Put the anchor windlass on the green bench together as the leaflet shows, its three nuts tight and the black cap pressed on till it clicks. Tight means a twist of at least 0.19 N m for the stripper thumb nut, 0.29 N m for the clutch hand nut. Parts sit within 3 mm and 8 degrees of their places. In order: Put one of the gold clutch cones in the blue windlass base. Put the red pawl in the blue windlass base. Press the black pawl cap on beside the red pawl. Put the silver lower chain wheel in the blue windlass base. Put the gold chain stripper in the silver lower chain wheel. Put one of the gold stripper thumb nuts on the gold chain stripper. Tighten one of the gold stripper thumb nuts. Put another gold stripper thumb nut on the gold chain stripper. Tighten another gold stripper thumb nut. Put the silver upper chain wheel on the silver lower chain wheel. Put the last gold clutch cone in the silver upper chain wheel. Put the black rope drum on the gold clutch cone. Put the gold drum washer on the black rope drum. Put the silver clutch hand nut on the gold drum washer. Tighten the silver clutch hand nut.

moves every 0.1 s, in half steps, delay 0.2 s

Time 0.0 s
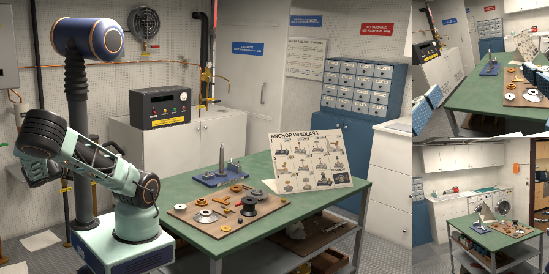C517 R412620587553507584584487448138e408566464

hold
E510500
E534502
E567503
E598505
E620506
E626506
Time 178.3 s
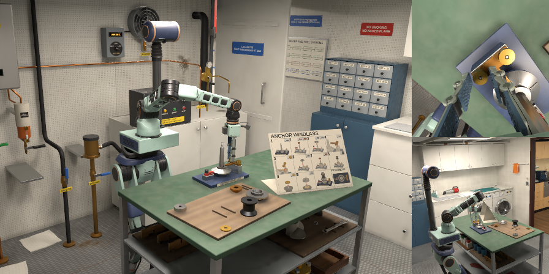C517 R536675755499600499553499415035e458583720

R498500499500398500500
R498502499499398502500
R500500500499398502500e502532488
R503500500499398502500
R500502500499398502500
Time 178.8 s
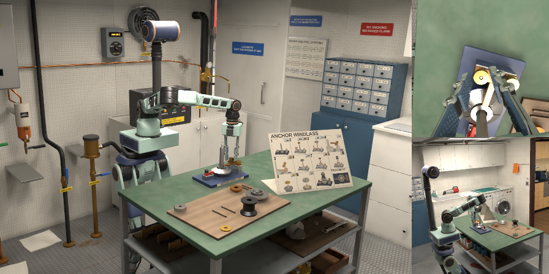C517 R536675755499600499599501487035e458591716

R499500502499400502500e499524492
R500500500500396500500
R500500497499396502500
R500500500499398502500e502522494
R499500502499404502500
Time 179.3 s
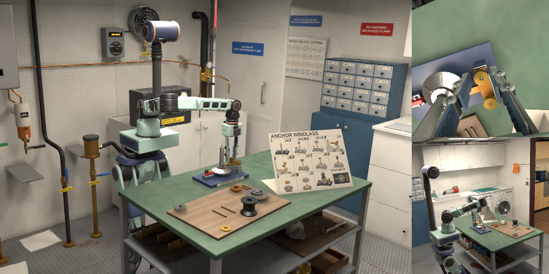C517 R536675754500600499566501575035e458597714

R500502500500442500500
hold
R500500500499498502500
R500500500499500502465
hold
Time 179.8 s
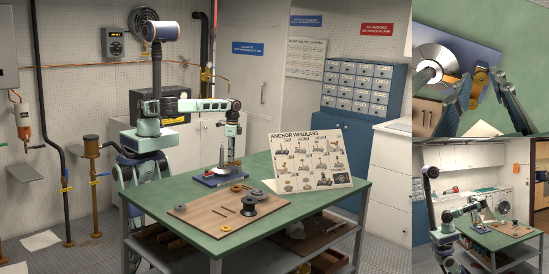C517 R536675754499600499526502597035e458600713

hold
hold
hold
hold
R500500497500508500500
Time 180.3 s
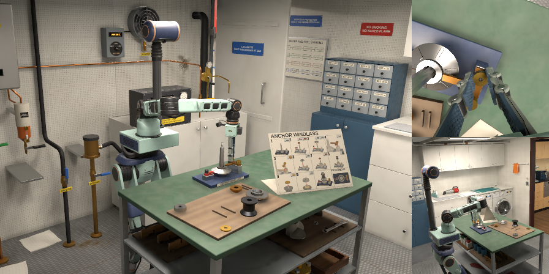C517 R536675755499600499525502597023e458600713

R500500497500546500500e497496500
R500500497501586498500
R500500497501604498500
R500500497501608498500e496480505
R498498496501608498500
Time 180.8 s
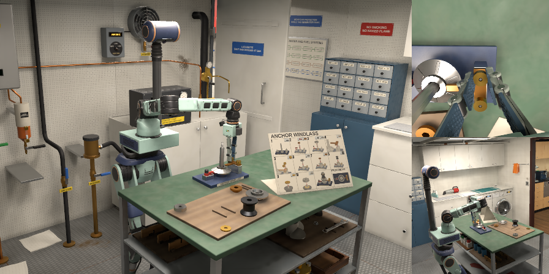C517 R536675755499600499578502563023e458597714

R498498496501608498500
R498498496500610497500e495474506
R497498497500608497500
R497498497498608499500
R497498497498608499500e498472512
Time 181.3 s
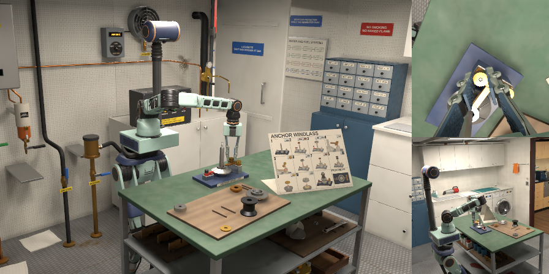C517 R536675755499600499595501468023e458591716

R497498497498608499500
R497498497500608500500
R496498499500606500500
R496498499498608499500e497466516
R496498499500608500500
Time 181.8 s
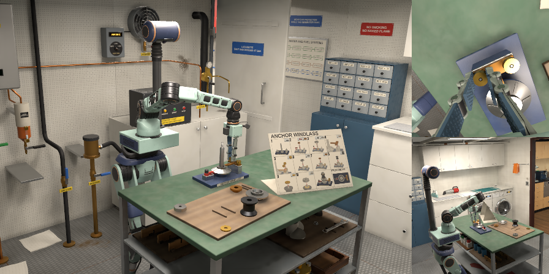C517 R536675755499600499532500405023e458583720

R494498500500610500500
R496498502500610500500
R496498502501600498500e502470520
R496498502501562498500
R496498502500526500500
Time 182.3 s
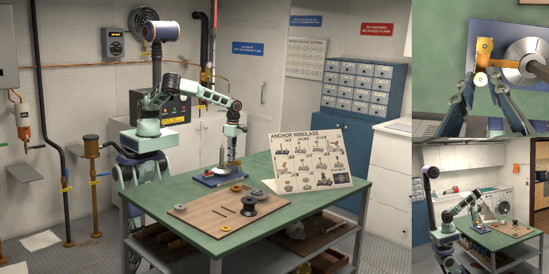C517 R536675754499600499439499421023e459574726

hold
hold
R499498502500504500516
hold
hold
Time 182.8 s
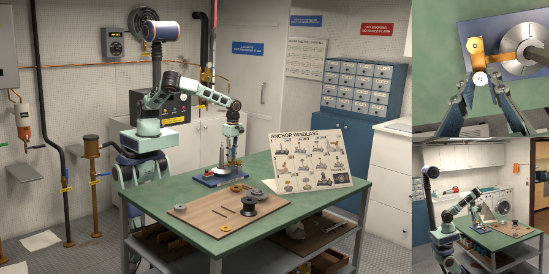C517 R536675754499600499431499428026e459573726

hold
hold
hold
R498482499
R501466493500498500505
R509466465495496496500
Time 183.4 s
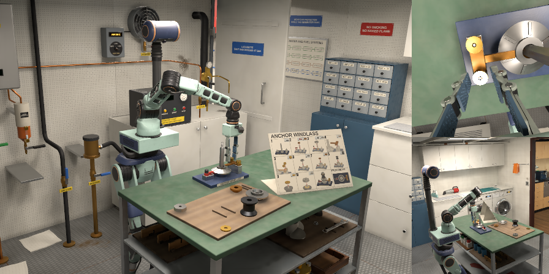C517 R536673754500600499430499428039e458572727

R519476435491496492510
R524488416491494489500
R528496406488492487505e479512482
R526502401488494487500
R526502401488494487504
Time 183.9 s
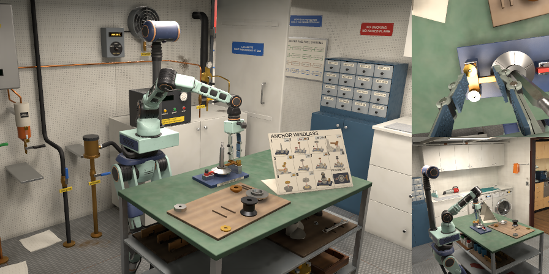C517 R542668734509599491435499424054e453572724

R528502403488494487500
R528502403489492485503
R528504403487492484500
R526504401486492483504e481526479
R528504406487492481500
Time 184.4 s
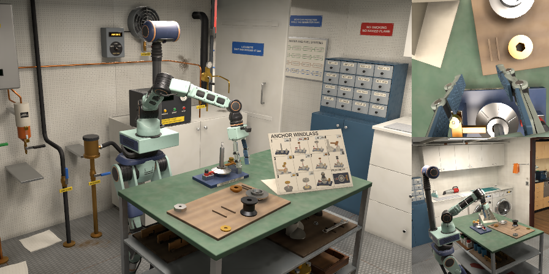C517 R550669707523596482440499420063e449577720

R529506401489492482503
R528506403487492484500
R528506403487494484503
R526506404487494484500
R524508416489494485500
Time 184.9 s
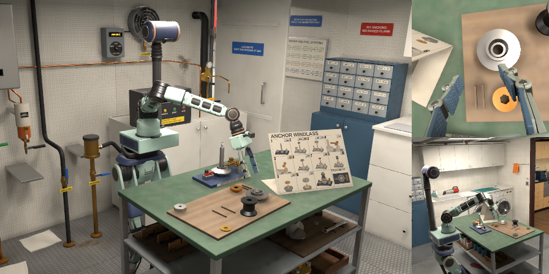C517 R559671681538589475446499416071e447586714

R517518446493496489500
R509526474497498495500
R505518491
R501506498
R499500502498500499500
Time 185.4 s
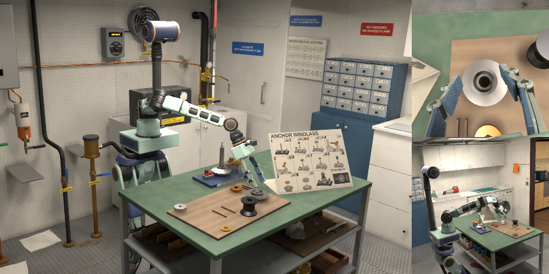C517 R562675670544585473449499414071e448594711

hold
hold
R499516502
R496530502
R499534502
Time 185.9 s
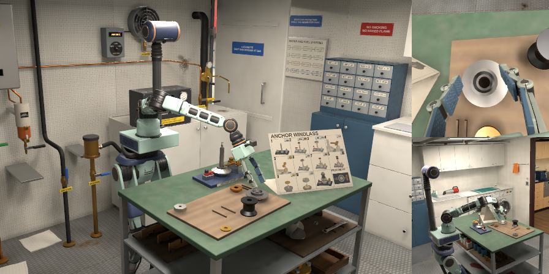C517 R561677670544585472449499414071e447594711

R499530502500502500500
R499522502
R500510500
hold
hold
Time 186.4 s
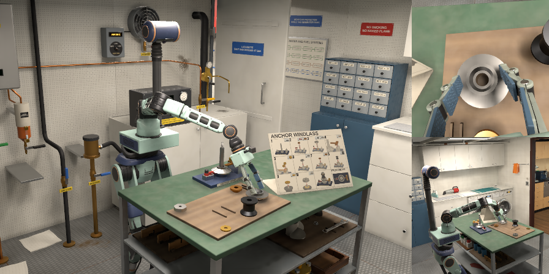C517 R561683671544585472448499415071e448597710

R500500500500500500460
R500500500500500500460
R500500500500500500460
R500500500500500500460
R502500501500500500490
R502500501500500500490
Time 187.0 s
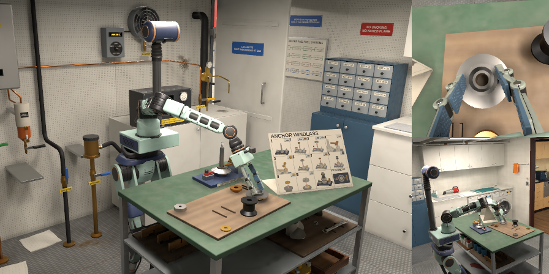C517 R561683670544585472448499415056e448597710

R500500500500500500490
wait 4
R502478501e496496499
R498456506
R489428525
R473412550
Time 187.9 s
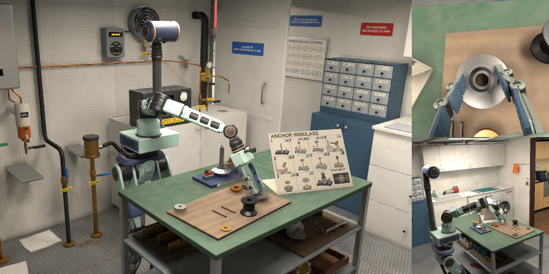C517 R561680671544586472448499415056e447596710

R463410571498498499500
R459418576
R459426576
R458426577500498500500e453438531
R458424580e452440535
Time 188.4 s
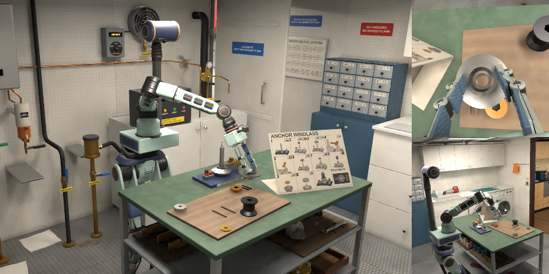C517 R551660688544585472448499414056e435575717

R458424580501498498500e454438542
R460426578
R459428576
R459426576
R462434570
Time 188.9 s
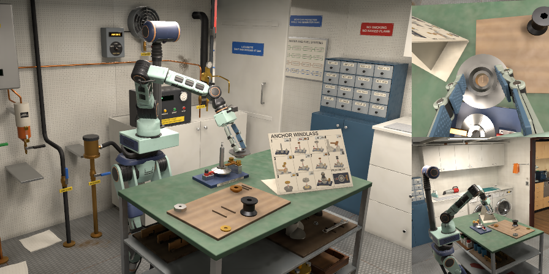C517 R538640711544585473449499414056e422559728

R473460550498498499500
R483488530
R493498515
R497496503500500500500
hold
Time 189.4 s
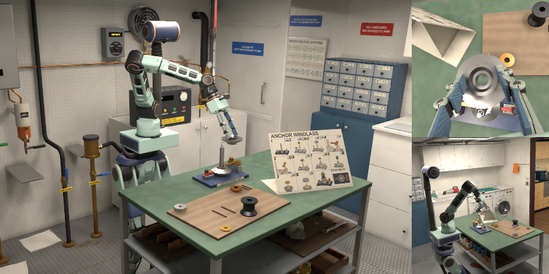C517 R533634721545585473450499414056e415551736

hold
R499492502
hold
R497492503
R497490503
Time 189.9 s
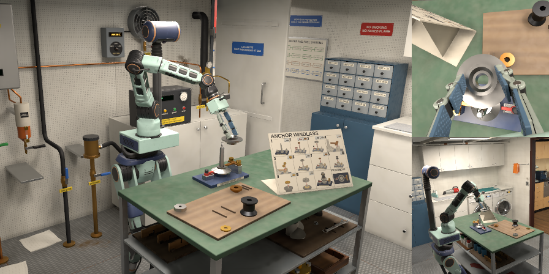C517 R533634721545585473450499414056e416552736

hold
hold
hold
R487496515
R474496533
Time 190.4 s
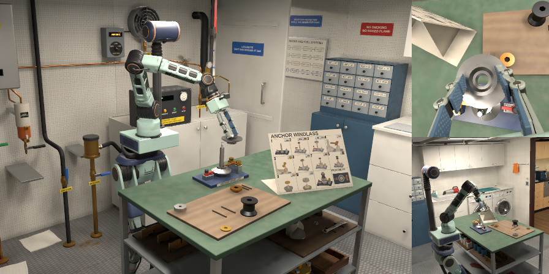C517 R533633721545585473450499414056e415551736

R467496545498500499500e475486520
R463498550
R463504547
R467512542500500500500
R482524524
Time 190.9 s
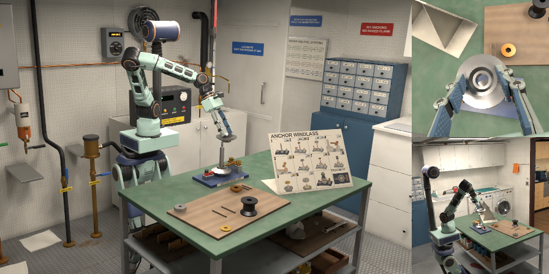C517 R523635733545585472449499414056e408548742

R495536509
R499538502
R499536502
R496538502
R499542502
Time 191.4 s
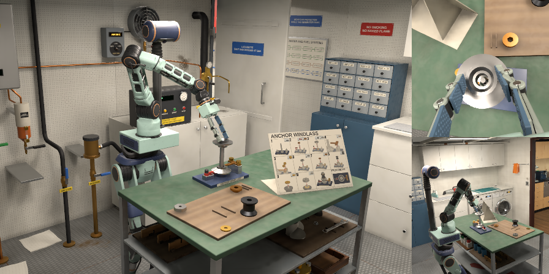C517 R522645735545585472449499414056e412546745

R500552503
R499562504e541508485
R499566504e540520471
R500562503
R500546503
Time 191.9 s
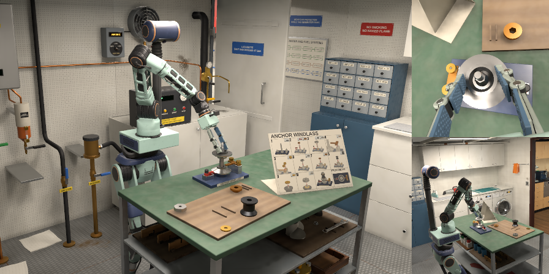C517 R522661735545584471449498414056e422547742

R499526504
R500514503
R500508503
R500506503
hold
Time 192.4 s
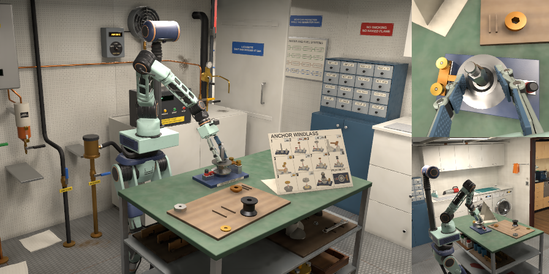C517 R522669735545584472449498414056e426552736

hold
R500510503502500501515
hold
hold
hold
hold
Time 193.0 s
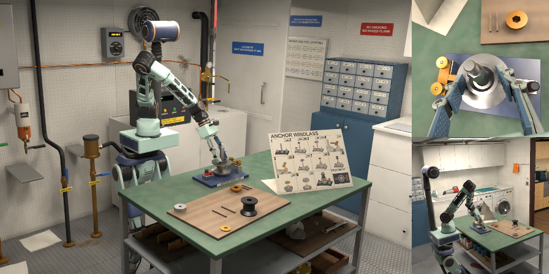C517 R522670735546585472449499414069e427552735

hold
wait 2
R498486499
R504470495
R532474488499498502500
R562492477500494503500
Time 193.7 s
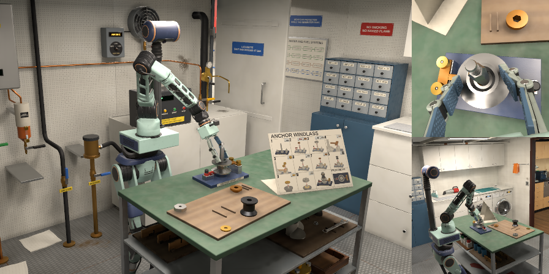C517 R522667735545585472449499414071e425550738

R581508464503494503500e546544455
R580514455502494501500e547554448
R570518442500492500500e540556453
R557520427499492502500e528556455
R537522413502494501500
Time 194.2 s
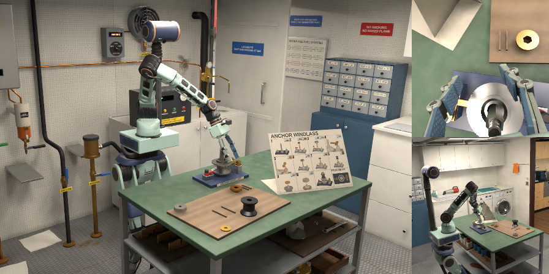C517 R542668725545586476455499411071e437561728

R515522408500494500500
R489522404500494500500
R470518406500494500500
R459516413500494500500e451538469
R460516427499494502500e454536474
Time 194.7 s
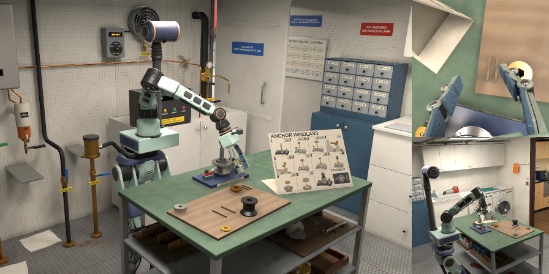C517 R546674703544587480460499408071e434574717

R471524451
R485528477
R495520493
hold
R500500500500500500500
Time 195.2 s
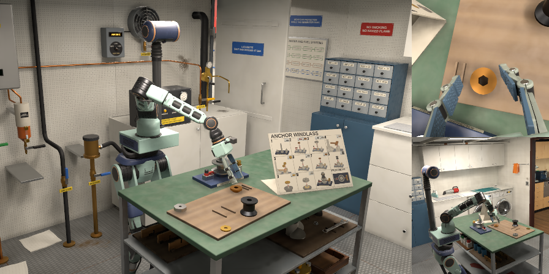C517 R538680689545588481463499407071e428581713

hold
hold
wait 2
R500502500
hold
R498502499
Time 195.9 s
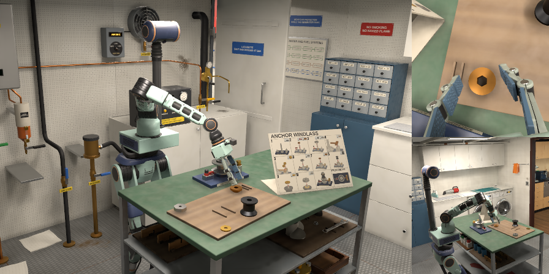C517 R538680689545588481463499407071e428581713

hold
hold
hold
R502514504
R500528506
